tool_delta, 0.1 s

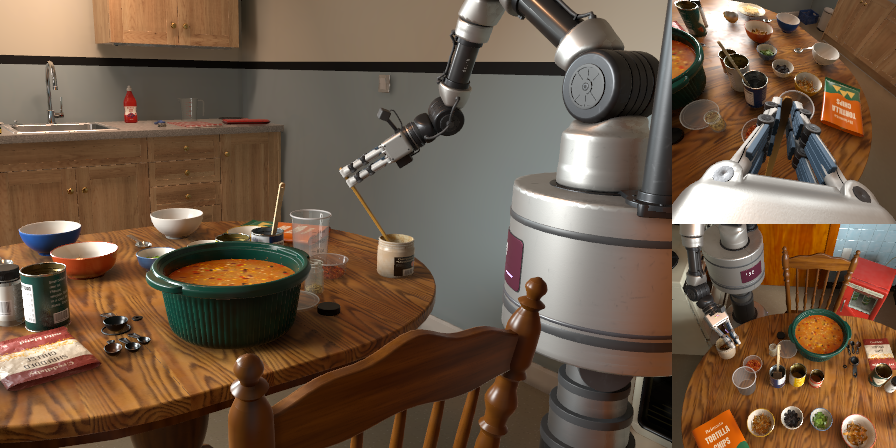R 45 241 1473, -81 57 15, 18 0 98, 15. Camera 483, 0 24 97, 100 -2 0

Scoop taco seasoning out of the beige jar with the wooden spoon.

R500500500500500500485
